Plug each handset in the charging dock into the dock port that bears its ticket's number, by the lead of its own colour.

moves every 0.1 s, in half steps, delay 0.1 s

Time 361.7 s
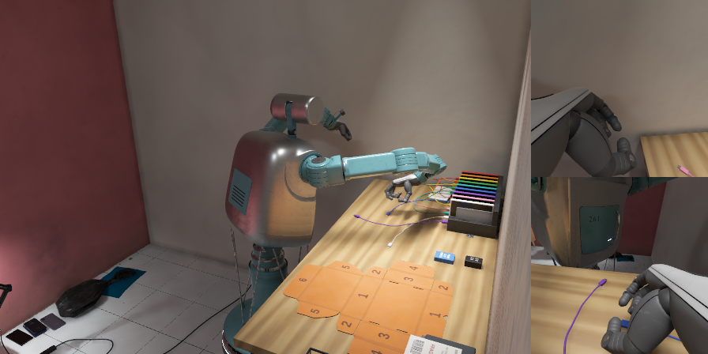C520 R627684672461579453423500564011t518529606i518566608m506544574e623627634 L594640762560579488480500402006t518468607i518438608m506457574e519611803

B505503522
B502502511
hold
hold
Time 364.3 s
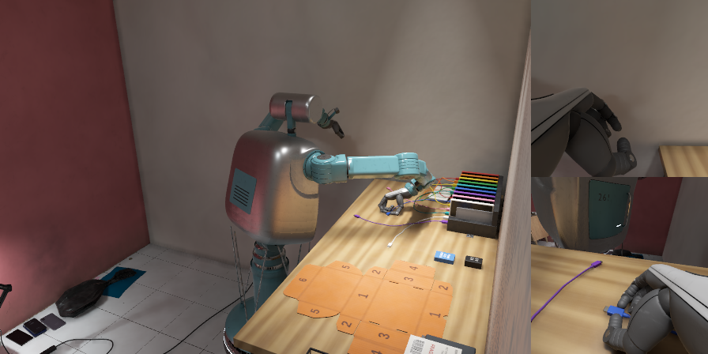C520 R622702673464579450419500558003t518534607i518559608m506544574e626635635 L590640769561579491486500401006t518468607i518438608m506457574e514611805

Rt500501499i501498499m500500498
Rt500501498m500500497
Rt500503499i501497499m500500497
Ri500497499m500500497
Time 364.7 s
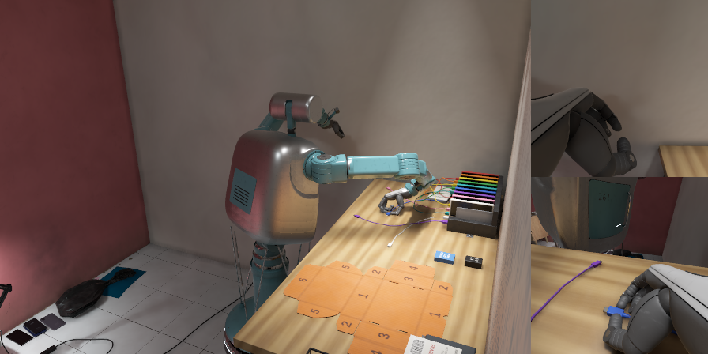C520 R622703673464579450419500558002t519533606i519558607m506544572e626635635 L590640769561579491486500401006t518468607i518438608m506457574e514611805

Rm500500497
hold
Rt500503499m500500497
R501500498t500504499i501496499m500500497
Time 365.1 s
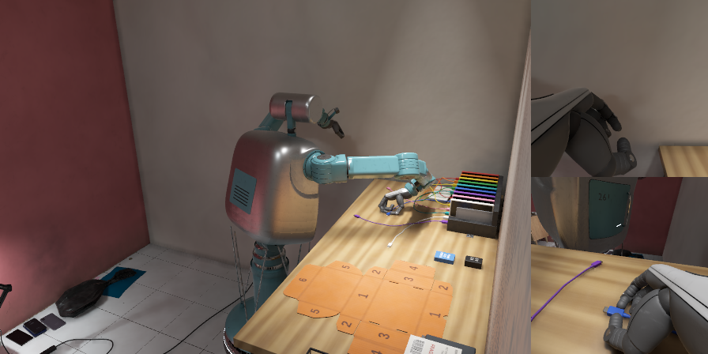C520 R622703673464579450419500558002t518534606i519558607m506544569e626635635 L590640769561579491486500401006t518468607i518438608m506457574e514611805

R503488499t500506498i501494498m500500497
R504470500m500500497
R511450501500498496500t500504498i500495498m500500497
R521440500500496491500t500502499i500497498m500501498
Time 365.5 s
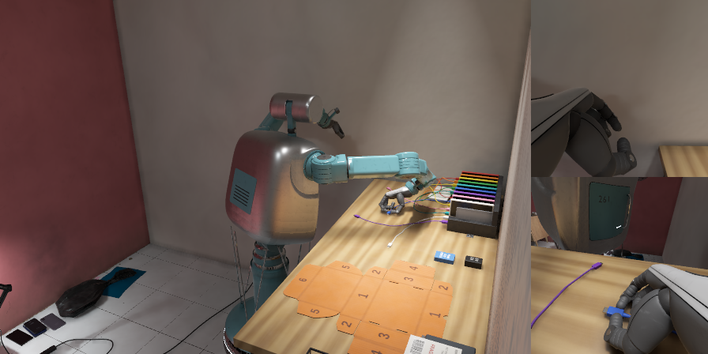C520 R623700673464579450419500558001t518534606i519558608m506544565e626633634 L590640769561579491486500401006t518468607i518438608m506457574e514611805

R530438500500490482500m500501500
R537440499500482470500t500503499m500500501
R540444501500476457500t500504498i501496498e489434499
R543452500501472451500t500503499e488434498
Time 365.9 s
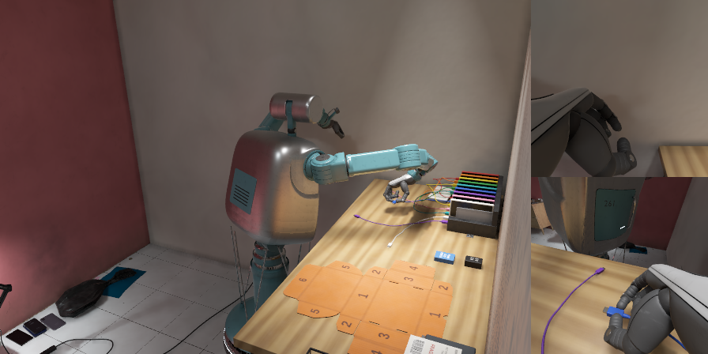C520 R630686673483584448415514550002t518534606i518558608m506545564e624620633 L590640769561579491486500401006t518468607i518438608m506457574e514611805

R543464500505468448500i500497499m500500501e487444491
R541474499508466447500e488452480
R539480498508462447500m500500501e487468468
R539488498508462447500e490484463
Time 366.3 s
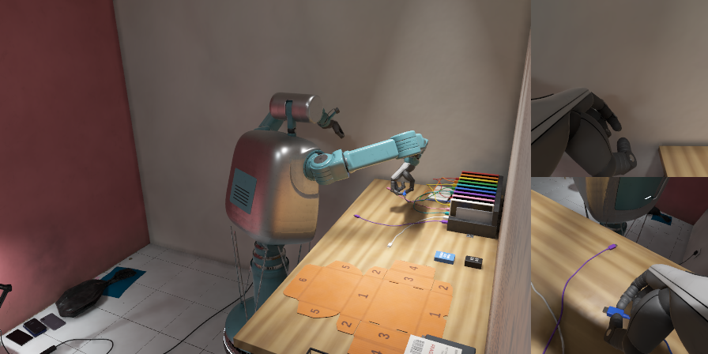C520 R640679673522584451416542534002t518534606i518558608m506544565e622612631 L590640769561579491486500401006t518468607i518438608m506457574e514611805

R540494501509460448500
R539498498511458449500
R539498498511458449500
R538502497511458449500e492516446
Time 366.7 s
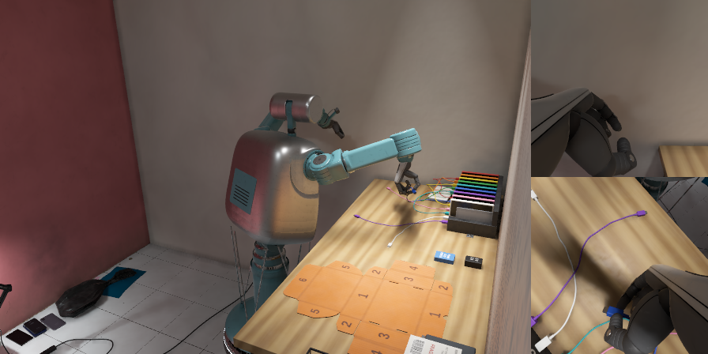C520 R650677673564570469430570515002t518534606i518558608m506544565e620609622 L590640769561579491486500401006t518468607i518438608m506457574e514611805

R538504497510456451500e493532440
R539504498510454451500t501503499i501496498e493544437
R540506496508454450500t501502499e491550436
R540506496508456450500t501503499e485558435 Le502500501
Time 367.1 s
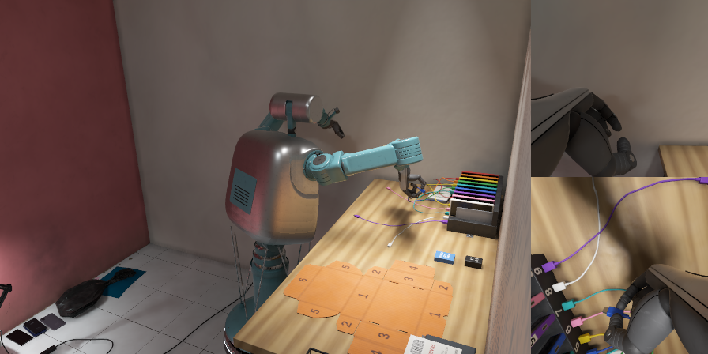C520 R659677674590543499457590503002t518534606i518558608m506544565e618614610 L590640769561579491486500401006t518468607i518438608m506457574e514611805

R542510497506458454500e481560438
R547510498505462457500t501504498i501495497m500500499e479558441
R552512491504470466500t501505498m500500498e480548457
R559518486501480476500t500506498i501494497m500501498
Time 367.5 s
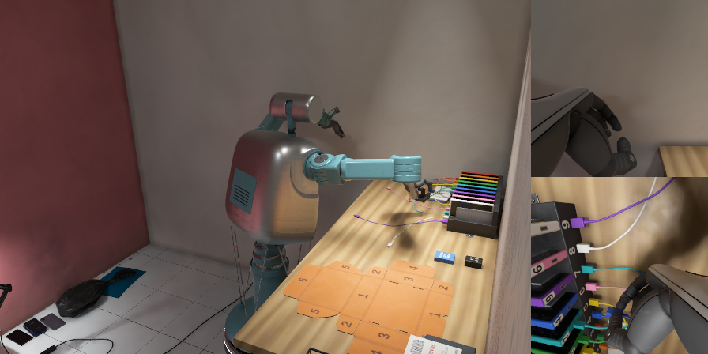C520 R668677675595510530489599499002t518534606i519557608m506544565e615626598 L590639769561579491486500401006t518468607i518438608m506457574e514611805

R558516485500490487500i501493496
R548516487
R537510490i501494497m500500499
R523506494t501503499i501496498
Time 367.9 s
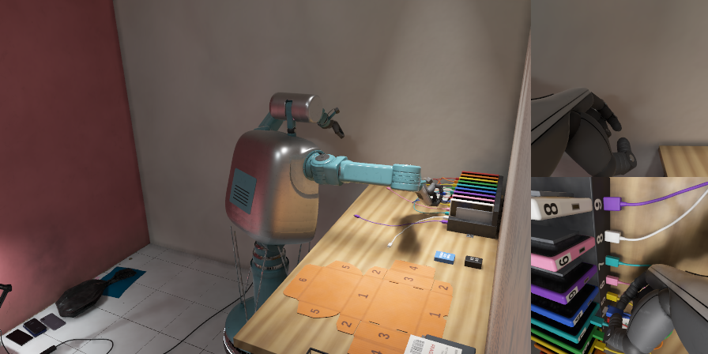C520 R680680673592500539501600500002t518534606i518557608m506545563e613631595 L590640769561579491486500401006t518468607i518438608m506457574e514611805

R511504497i501497498m500499501
Rt500502499
Rm500499502
Rm500500502
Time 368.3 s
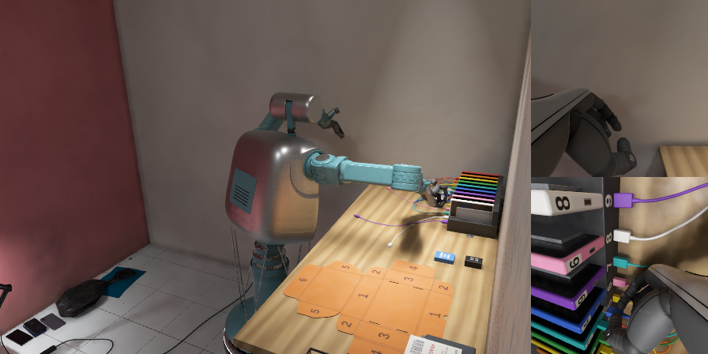C520 R683681672592500539500600500002t519534607i519557608m506544564e613631595 L590640769561579491486500401006t518468607i518438608m506457574e514611805

R501500498501498503500
R505500496499496506500
R510500494500496509500
R509500496501496507500
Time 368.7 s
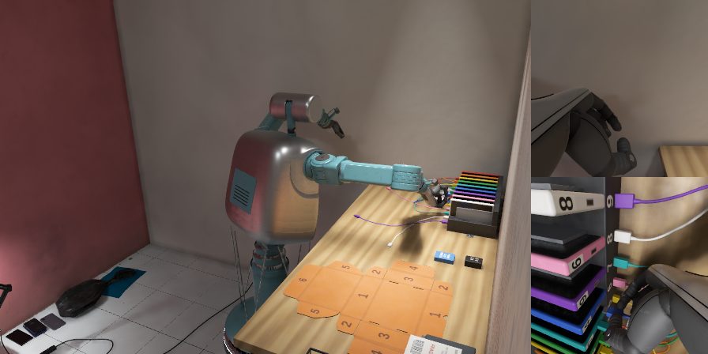C520 R683681672592502540498600500002t518534606i519557608m506544566e613631595 L590640769561579491486500401006t518468607i518438608m506457574e514611805

R506500497e497506496
R504500497e500508500
R505500496e500504500
R506500497e500502500
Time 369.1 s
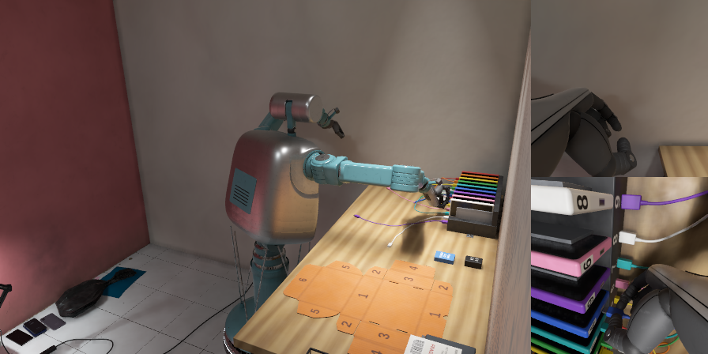C520 R685681671591504541495600500002t518534606i519557608m506544566e612631594 L590640769561579491486500401006t518468607i518438608m506457574e514611805

R506500497
hold
Rt501503499i500496498
Rt501504499m500500499
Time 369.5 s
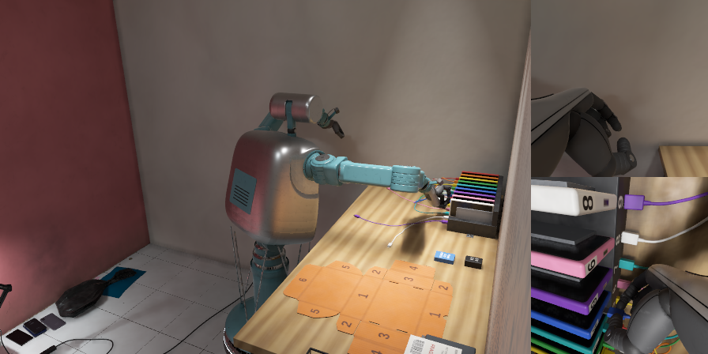C520 R685681671591504542495600500002t518534606i519557608m506544566e612631594 L590640769561579491486500401006t518468607i518438608m506457574e514611805

Rt501505498i500495497m500500498
Rt502508497i502492496m500500499
Rt502516492i503485491
R502502496t504524485i505478484
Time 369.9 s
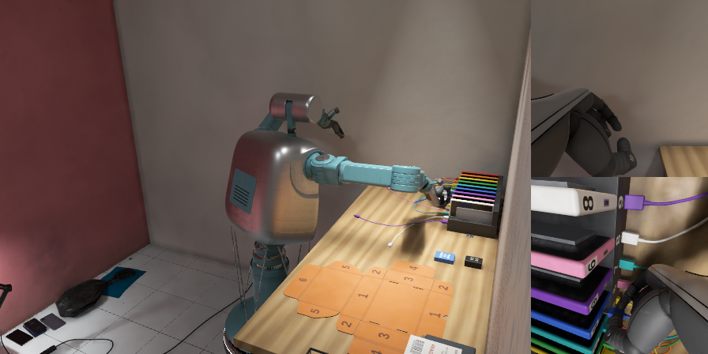C520 R685681671591504541495600500002t518534606i518557608m506544564e612631594 L590640769561579491486500401006t518468607i518438608m506457574e514611805

Rt504526482i505476481
R502502496501500503500t504527482m500500499
R505502496502500508500
R506502494506502510500
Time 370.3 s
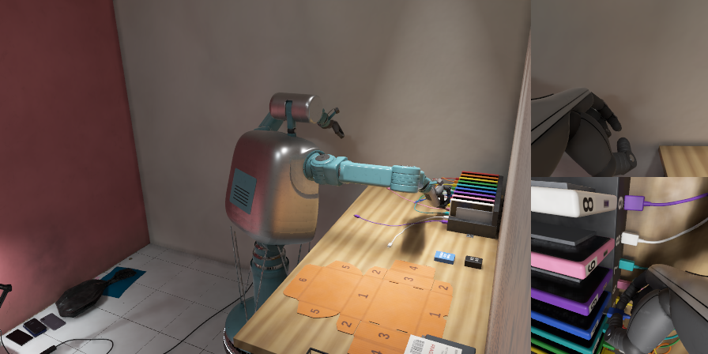C520 R685681670591505542495600500001t518534607i519557608m506544564e612631593 L590640769561579491486500401006t518468607i518438608m506457574e514611805

R506504494502502501500t505527481i506475480m500501499
R506506494496500491500
R507506495493500492500
R507504495498500499500
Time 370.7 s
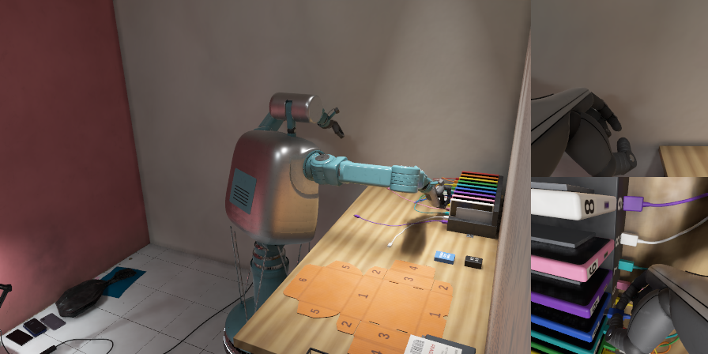C520 R685681670591504542495600500002t517535607i518557609m506545563e612632593 L590640769561579491486500401006t518468607i518438608m506457574e514611805

R507500495508502515500
R507496495515502528500
R506498497511502522500
R507502495503500506500
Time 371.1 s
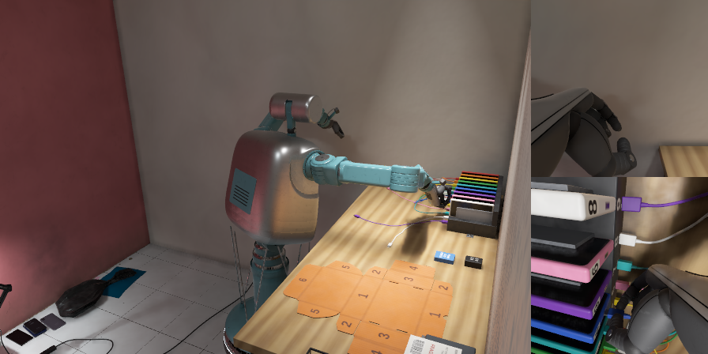C520 R685681670590513542483598506002t517535607i518557609m506545563e611630592 L590640769561579491486500401006t518468607i518438608m506457574e514611805

R507506495494500490500
R507508495488502480500
R507506495493502487500
R507502495502500501500
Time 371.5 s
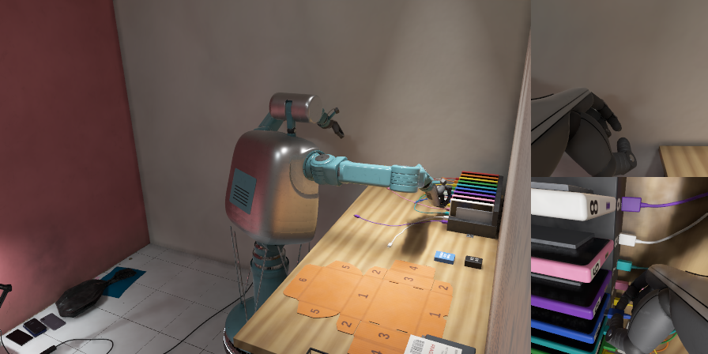C520 R685681670591509542489599502002t517535607i518557609m506545563e612631593 L590640769561579491486500401006t518468607i518438608m506457574e514611805

hold
hold
hold
R506502497497502496500
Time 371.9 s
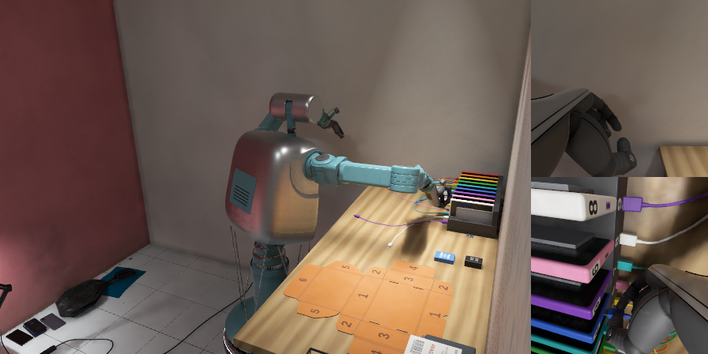C520 R685681670590509542489599503002t517535607i518557609m506545563e612631593 L590640769561579491486500401006t518468607i518438608m506457574e514611805

R503502499494502490500
hold
hold
R505502496502500505500
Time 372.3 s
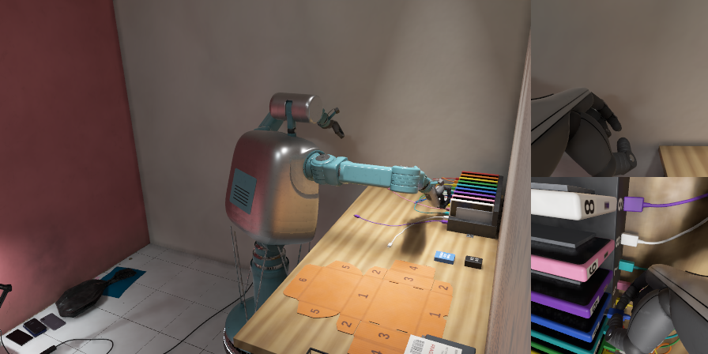C520 R685681670591506541493600501002t517535607i518557609m506545563e612632593 L590640769561579491486500401006t518468607i518438608m506457574e514611805

R507502495504500509500
R507504495500500500500
R507504495496500491500
R507504495496502491500
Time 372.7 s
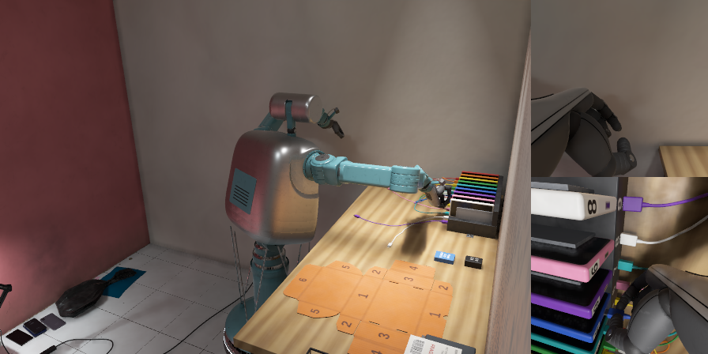C520 R685681670591507542491600502002t517535607i518557609m506545563e612632593 L590640769561579491486500401006t518468607i518438608m506457574e514611805

R507504495498502499500
R508500493506500514500e498486499
R508498493515500526500
R509498496512502520500
